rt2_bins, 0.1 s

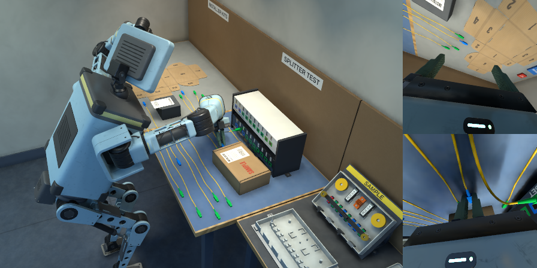R 586 -114 16, 0 -50 -87, 100 0 0, 11. L 445 423 275, 37 11 -92, -29 96 0, 110. Base. Camera -72 -1368 1149, 32 73 -61, 92 -40 0

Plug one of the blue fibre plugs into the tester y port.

0 128 131 132 127 129 140 255 128 128 128 128 128 128 0 128 128 128
